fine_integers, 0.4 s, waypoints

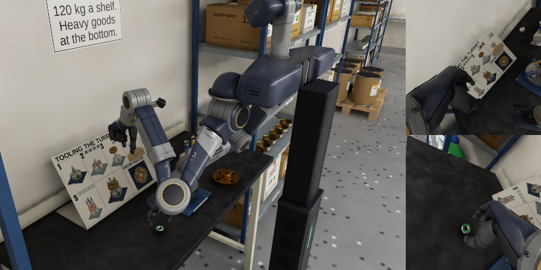R 294 308 55, 0 -1 -100, 61 79 -1, 32, tips 15 14 124, 15 80 126, 6 43 74, -10 41 66, -22 39 60. L 405 332 341, 0 0 -100, -97 26 0, 24, tips 15 -19 125, 15 -74 125, 6 -43 74, -10 -40 66, -21 -39 60. Base. Camera -391 1029 892, 51 -74 -44, -81 -58 2
29438,30759,5518,-10067,-29758,98,3227,1478,1420,12413,1466,7952,12570,630,4344,7380,-972,4073,6559,-2167,3928,5959,40483,33181,34130,19117,-24903,2,2419,1513,-1941,12457,1513,-7387,12508,608,-4331,7416,-1005,-4018,6577,-2101,-3918,5961,0,0,0

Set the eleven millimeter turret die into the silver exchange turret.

29464,30708,5349,-10067,-29754,8,3138,1489,1470,12412,1466,7950,12572,632,4326,7304,-972,4072,6566,-2152,3931,5968,40480,33087,34111,19091,-24910,28,2458,1519,-1884,12452,1506,-7363,12504,572,-4375,7349,-1008,-4017,6590,-2069,-3922,5965,63,0,0
